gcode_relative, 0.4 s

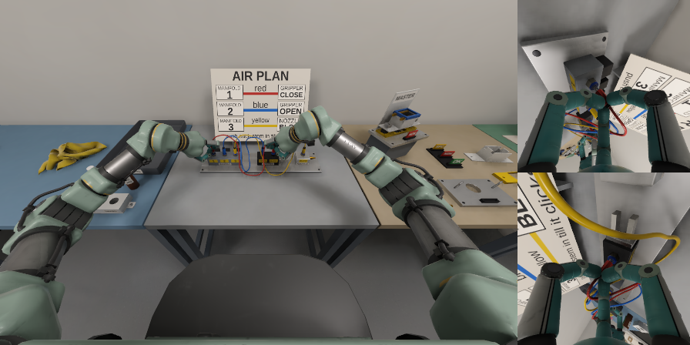R 655 -62 83, 51 39 -77, -82 48 -31, 5, tips 0 -13 132, 5 3 128, -12 7 132. L 654 186 84, 63 -39 -66, 73 59 34, 7, tips 0 13 132, 6 -4 128, -13 -7 133. Base. Head 0 46. Camera 105 0 516, 69 0 -72, 0 -100 0

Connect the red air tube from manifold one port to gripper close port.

T1 G91 G1 X-1.4 Y-0.6 Z-1.6 A-9.6 B12.2 C-1.4 S0.0
T2 G91 G1 X0.0 Y0.1 Z-2.6 A0.0 B0.0 C0.0 S0.0
T2 M100 (index) 1.1 -0.3 1.1
